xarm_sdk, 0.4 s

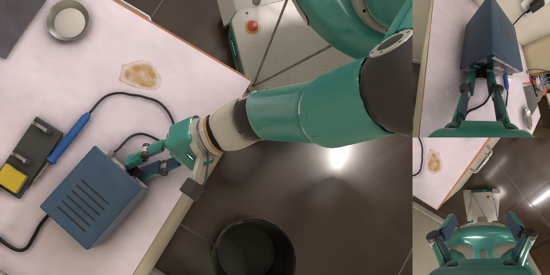R 422 -1 189, 0 0 -100, 0 -100 0, 96. L 567 335 33, 85 8 -51, 44 -62 65, 24. Camera 470 428 802, -3 -15 -99, -97 23 0
right.set_servo_cartesian([422.4, -1.3, 188.6, 180.0, 0.1, 0.0])
right.set_gripper_position(850)
left.set_servo_cartesian([566.5, 335.5, 33.3, 128.4, -34.3, 71.1])
left.set_gripper_position(208)

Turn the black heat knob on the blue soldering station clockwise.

right.set_servo_cartesian([422.3, -1.4, 188.6, 180.0, 0.0, 0.0])
left.set_servo_cartesian([568.0, 335.2, 35.0, 140.3, -40.3, 63.9])
left.set_gripper_position(156)
